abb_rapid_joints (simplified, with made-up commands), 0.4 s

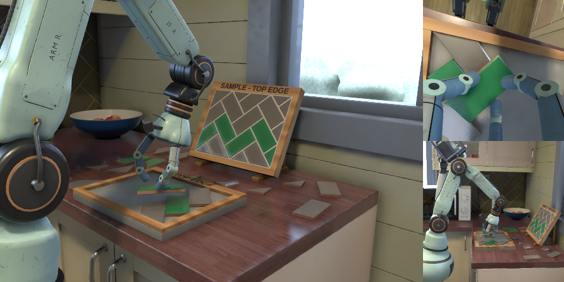R joints -5 4 121 9 64 -74, 280 64 79, -32 13 -94, 29 96 3, 37, tips 0 -29 147, 18 10 143, -24 19 146. Torso joints 232. Base. Camera -251 -601 359, 71 67 -22, 68 -73 1
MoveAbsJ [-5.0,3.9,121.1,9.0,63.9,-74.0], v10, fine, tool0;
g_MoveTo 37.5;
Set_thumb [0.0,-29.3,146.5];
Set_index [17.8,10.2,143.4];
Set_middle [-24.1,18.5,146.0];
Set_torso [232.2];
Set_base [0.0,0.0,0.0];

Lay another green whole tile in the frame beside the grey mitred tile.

MoveAbsJ [-10.8,3.8,123.8,12.4,60.6,-64.4], v150, fine, tool0;
g_MoveTo 23.0;
Set_thumb [0.0,-22.6,143.8];
Set_index [17.9,10.1,143.3];
Set_middle [-17.8,10.5,143.4];
Set_base [0.0,-0.1,0.0];
